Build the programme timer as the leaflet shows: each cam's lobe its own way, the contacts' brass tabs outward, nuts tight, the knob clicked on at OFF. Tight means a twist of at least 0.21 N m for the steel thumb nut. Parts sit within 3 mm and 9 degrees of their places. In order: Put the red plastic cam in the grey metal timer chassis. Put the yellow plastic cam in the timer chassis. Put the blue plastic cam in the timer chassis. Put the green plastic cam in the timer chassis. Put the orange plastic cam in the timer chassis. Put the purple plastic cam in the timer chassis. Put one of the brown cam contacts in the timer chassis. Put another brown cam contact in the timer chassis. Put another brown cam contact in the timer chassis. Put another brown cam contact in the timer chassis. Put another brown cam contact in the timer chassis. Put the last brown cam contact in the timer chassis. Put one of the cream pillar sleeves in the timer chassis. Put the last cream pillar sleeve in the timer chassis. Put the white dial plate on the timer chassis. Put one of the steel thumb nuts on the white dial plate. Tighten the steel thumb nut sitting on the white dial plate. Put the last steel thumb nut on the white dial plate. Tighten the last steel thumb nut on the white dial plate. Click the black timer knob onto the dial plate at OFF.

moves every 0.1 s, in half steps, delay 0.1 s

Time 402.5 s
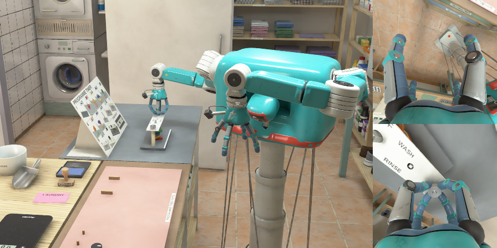C521 R464695808500600500515500599022t500483622i517500621m500518622r482500622e529648778 L535641581500600500414500550126t500573623i573500623m500427623r427500623e603598561

R500492500502614501500r518500491e483534480
R500492500502614501500t500513493i482500490m500480489r520500489e483532480
R500492500502614501500t500512494i483500491m500482490r518500491e489516491
R500494500499616502500t500513493i482500490m500480489r519500489e496504499
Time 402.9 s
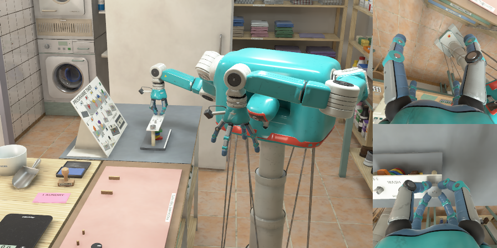C521 R464695808500600500585500553022t500483622i517500621m500518622r482500622e526655774 L535641581500600500414500550126t500573623i573500623m500427623r427500623e603598561

R500492500499614502500t500515492i479500488m500478487r522500487e496502499
R497492500500614500500t500512494i483500492m500482491r518500491e497498500
R497492500502614501500m500482490e500496503
R498492499502614501500t500513493i481500489m500479488r521500489e500500500
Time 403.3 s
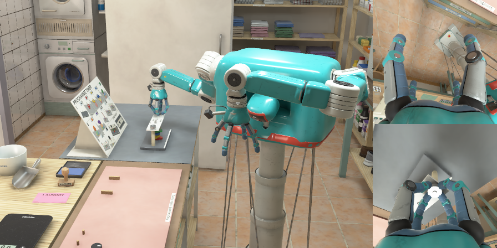C521 R464695808500600500596499471021t500483622i517500621m500518622r482500622e526656774 L535641581500600500414500550126t500573623i573500623m500427623r427500623e603598561

R497494500500614503500t500515492i478500487m500476486r523500487e499500502
R497494500499614502500t500516491i477500486m500475485r524500486e500496503
R497492500499614502500r523500486e499498502
R497494500500614500500m500477486r522500487e498500499
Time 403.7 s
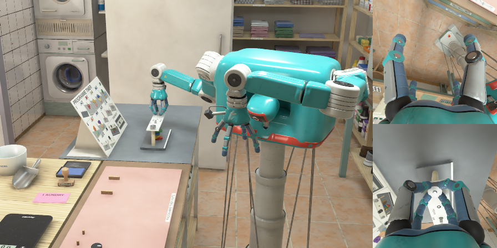C521 R464695808500600500540500409021t500483622i517500622m500518622r482500622e526656774 L535641581500600500414500550126t500573623i573500623m500427623r427500623e603598561

R497494500502614501500t500515492i478500487e500498500
R497492500500614503500e500498500
R497492500500614503500i479500487m500478487r521500488e497502500
R497494500499606502500e499500502
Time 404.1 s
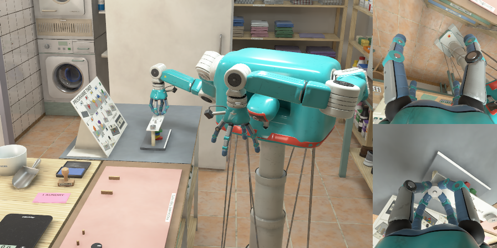C521 R464695808500600500458500409021t500483622i517500622m500517622r482500622e526656774 L535641581500600500414500550126t500573623i573500623m500427623r427500623e603598561

R499492502500596500500e497500500
R499492502500584500500e500494503
R499494502502574501500e499498502
R499494502502566501500m500480489
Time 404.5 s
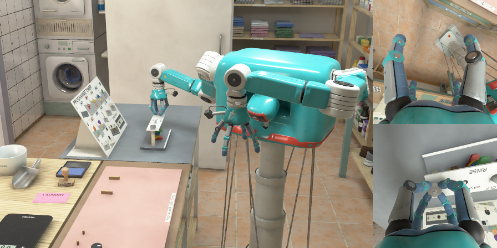C521 R464695808500600500408500460021t500482622i518500622m500517622r482500622e526656774 L535641581500600500414500550126t500573623i573500623m500427623r427500623e603598561

R499494502499558502500t500515492r519500489
R499494502499550502500i479500488m500480489
R498494499500538500500r516500491
R500494497500522500500r515500492
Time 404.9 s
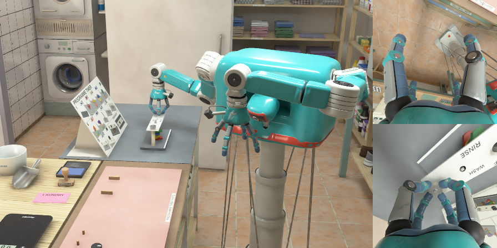C521 R464695809500600500400500498021t500482622i519500622m500517622r485500621e524658772 L535641581500600500414500550126t500573623i573500623m500427623r427500623e603598561

R498496499i476500487
hold
Ri478500488m501481490r517500491
Rt500511494i483500492m501485493r513500494
Rt500504498i494500498m500495498r505500498
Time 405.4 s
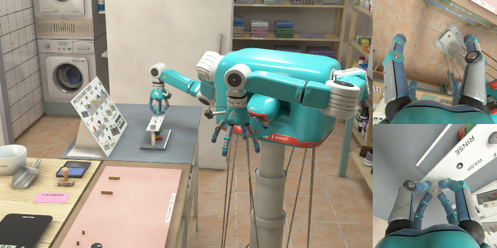C521 R464695808500600500401500511021t500482622i519500622m500517622r483500622e524659772 L535641581500600500414500550126t500573623i573500623m500427623r427500623e603598561

Rt500499500i501500500m500501500r499500500
Rt500498500i502500500m500502500r498500500
Rt500497500i503500500m500503500r497500500
Rt500497500i503500500m500504500r496500500
Rt500494500i506500500m500507500r493500500
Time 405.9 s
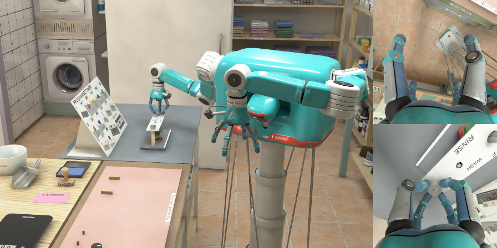C521 R464694808500600500401500511026t500479623i521500623m500519622r481500622e524659772 L535641581500600500414500550126t500573623i573500623m500427623r427500623e603598561

Rm500507501r493500501
Rm500506501
hold
R501492498
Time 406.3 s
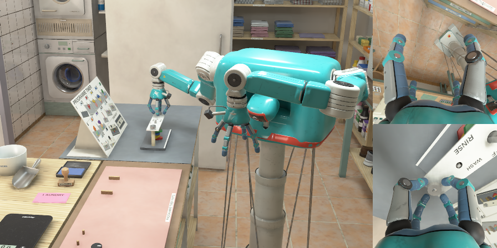C521 R464694808500600500401500511039t500473623i527500623m500526623r474500623e524659772 L535641581500600500414500550126t500573623i573500623m500427623r427500623e603598561

R500472494500498500500r499500500
R496452480500494500500t500495500i505500500m500505500r495500500
R487456441500478500500
R481474402500460500500
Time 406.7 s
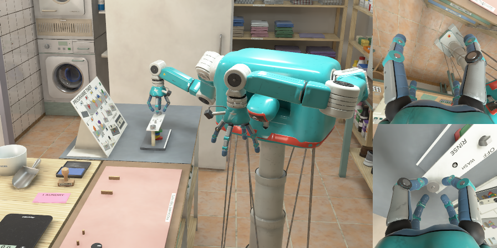C521 R463689806500600500400500509042t500472623i528500623m500528623r472500623e524658773 L535641581500600500414500550126t500573623i573500623m500427623r427500623e603598561

R476490380500448500500t500499500e508510491
R475496376500442500500e504502498
R475498379498436499500e499488510
R475500379498432499500e487482515
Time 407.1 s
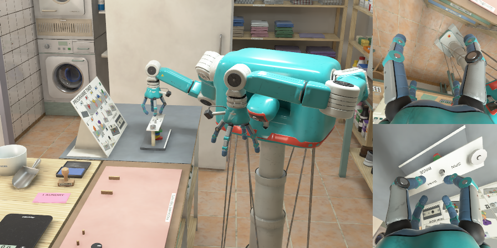C521 R458686783500600501404500473050t500468623i532500623m500532623r469500623e525659771 L535641581500600500414500550126t500573623i573500623m500427623r427500623e603598561

R476502377498428499500e475472520
R476502377497426500500e459480515
R475500379497422500500e442472516
R473500377498420499500e427472511
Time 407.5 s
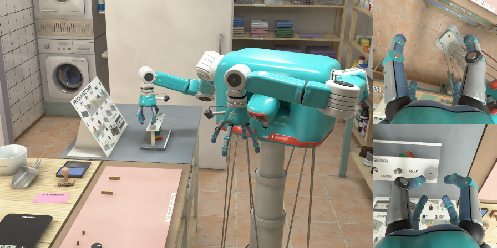C521 R453687756500600501431501428050t500468623i532500623m500532623r469500623e519655775 L535641581500600500414500550126t500573623i573500623m500427623r427500623e603598561

R475500379498418499500e414472502
R475500379497418500500e403466496
R476500380499418502500e393460487
R476500380500416500500e383454474
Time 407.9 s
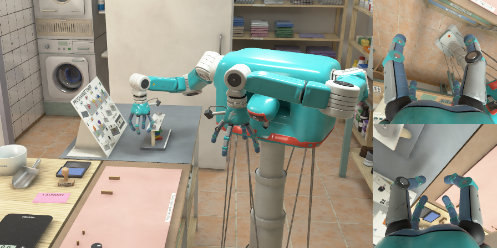C521 R447688729500600500486500401050t500468623i532500623m500532623r469500623e500648776 L535641581500600500414500550126t500573623i573500623m500427623r427500623e603598561

R476500380498416499500e383468452
R476498380498416499500e389480436
R475498379499418502500
R474498380499420502500
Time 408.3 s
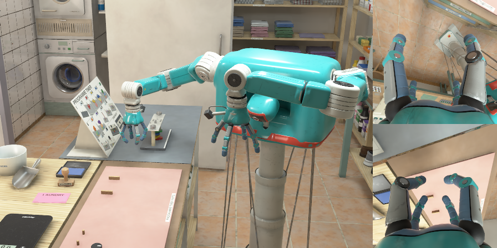C521 R442688702501600501548500412050t500468623i532500623m500532623r469500623e475641766 L535641581500600500414500550126t500573623i573500623m500427623r427500623e603598561

R474500380500420500500
R475500381500422500500
R474498380497426500500e443514391
R475498379497430500500e456524386
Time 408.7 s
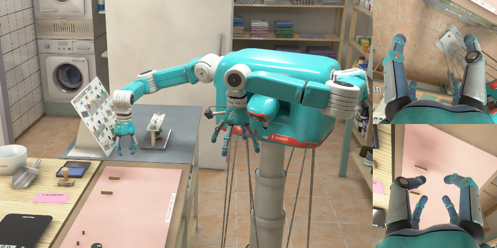C521 R436689676500600501589501455050t500468623i532500623m500532623r469500623e456638745 L535641581500600500414500550126t500573623i573500623m500427623r427500623e603598561

R475498379499432502500e464522379
R473498377499436502500
R475498379499442502500
R477498385499448502500
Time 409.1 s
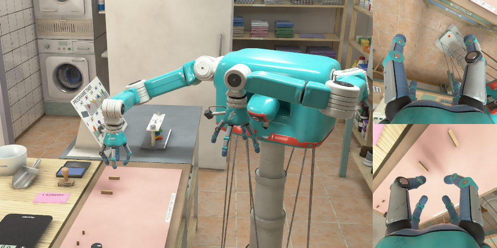C521 R430690649500600501600500504050t500468623i532500623m500532623r469500623e447643718 L535641581500600500414500550126t500573623i573500623m500427623r427500623e603598561

R482502411499462502500
R488504440499474502500
R496502471
hold
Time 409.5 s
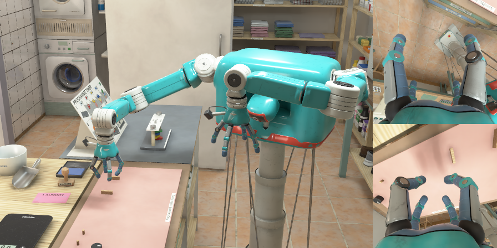C521 R426691629500600501594499534050t500468623i532500623m500532623r469500623e446643698 L535641581500600500414500550126t500573623i573500623m500427623r427500623e603598561

R502496501
R500496503
hold
hold
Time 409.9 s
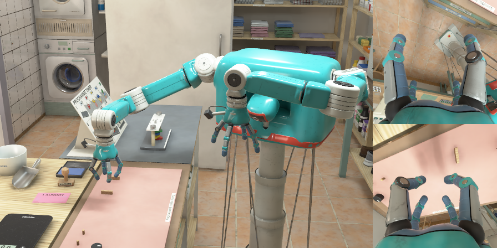C521 R426691628500600501594500535050t500468623i532500623m500532623r469500623e446643697 L535641581500600500414500550126t500573623i573500623m500427623r427500623e603598561

hold
R500496503
hold
hold
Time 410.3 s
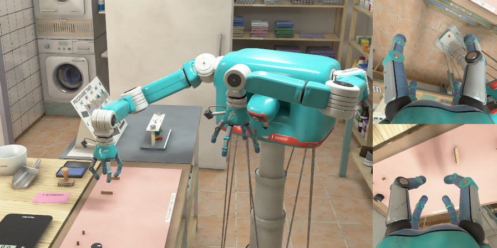C521 R425691628500600500594500535050t500468623i532500623m500532623r469500623e446643697 L535641581500600500414500550126t500573623i573500623m500427623r427500623e603598561

hold
B504500503
B515500514
R500498500500498500500 B529501529
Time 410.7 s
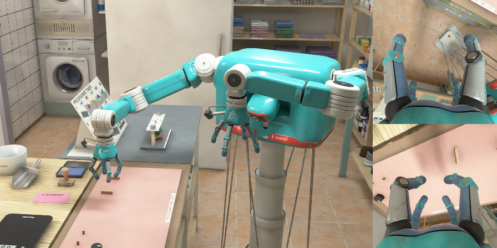C521 R425691628500600500594500535050t500468623i532500623m500532623r469500623e446643696 L535641581500600500414500550126t500573623i573500623m500427623r427500623e603598561

R498500490 B542502544
R499500489 B550502553
L501498498 B554503557
B552505549
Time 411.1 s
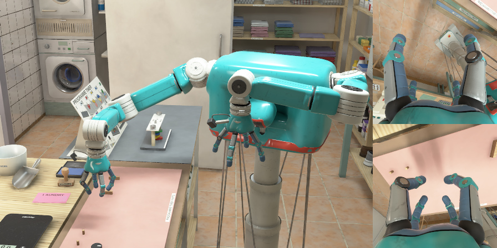C521 R423691595500600500589500545050t500468623i532500623m500532623r469500623e436643667 L537641561500600500409500541126t500573623i573500623m500427623r427500623e607598549

R503496500 B545506535
R503496503 B533507517
R499494510 L499494507 B517508497
hold
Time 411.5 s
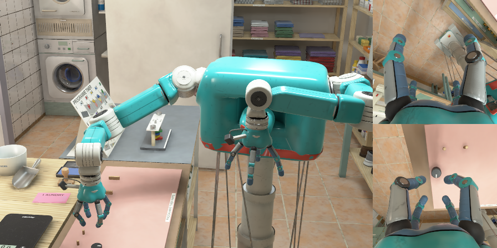C521 R427692554500600501580500559050t500468623i532500623m500532623r469500623e429643627 L545641538500600500403500525126t500573623i573500623m500427623r427500623e616598539

L500492518
hold
hold
hold
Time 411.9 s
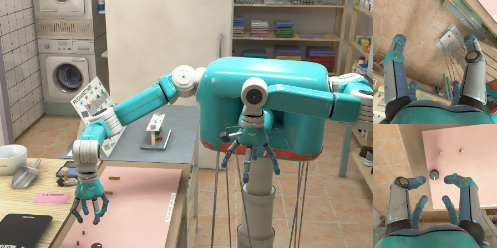C521 R424691558500600500582500557050t500468623i532500623m500532623r469500623e428643630 L542640539500600499404500528126t500573623i573500623m500427623r427500623e613598536

hold
hold
hold
hold
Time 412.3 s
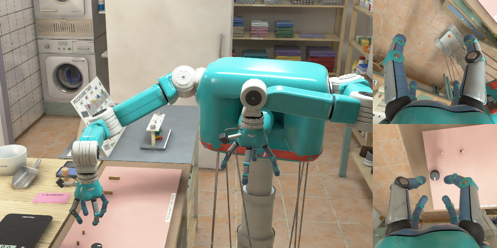C521 R424691559500600500582500557050t500468623i532500623m500532623r469500623e428643630 L541641539500600500404500529126t500573623i573500623m500427623r427500623e612598535

R500502500 B500500500
R503508503
R504534501
R504556501
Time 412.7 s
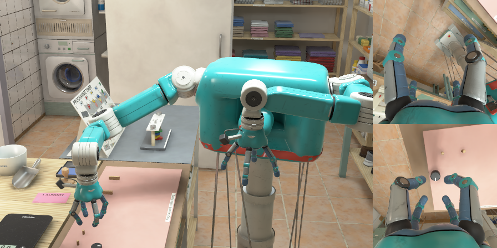C521 R424693558500600500582500557050t500468623i532500623m500532623r469500623e428643630 L541641538500600500404500529126t500573623i573500623m500427623r427500623e612598535

R503556503
R502542501
R502522501
R502506501
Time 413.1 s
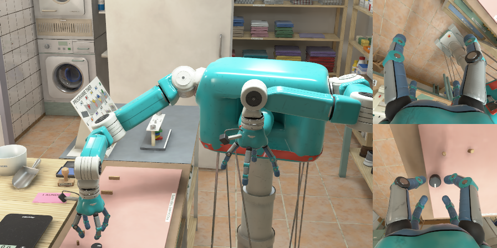C521 R425704558500600501583500556050t500468623i532500623m500532623r469500623e431648630 L541641538500600500404500529126t500573623i573500623m500427623r427500623e612598535

hold
R502498501
hold
hold
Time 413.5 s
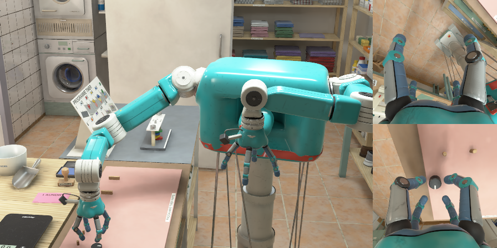C521 R425706558500600500583500556050t500468623i532500623m500532623r469500623e431648630 L541641538500600500404500529126t500573623i573500623m500427623r427500623e612598535

R500496503
hold
hold
hold
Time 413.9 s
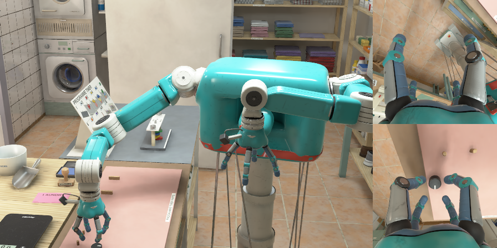C521 R425706558500600500583500556050t500468623i532500623m500532623r469500623e431649630 L541641538500600500404500529126t500573623i573500623m500427623r427500623e612598535

Re507512501
R500496500e521532497
R500496500e531544495
R500496500e534544495
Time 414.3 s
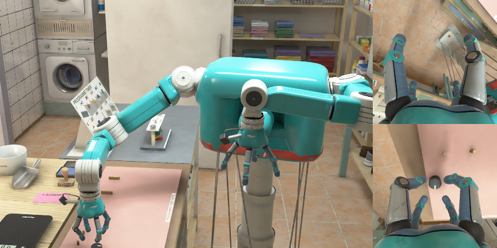C521 R425706558500600500582500557050t500468623i532500623m500532623r469500623e433652630 L541641538500600500404500529126t500573623i573500623m500427623r427500623e612598535

R500494500499502502500e535542490
Re539540488
R499494502e540536484
Re541534483
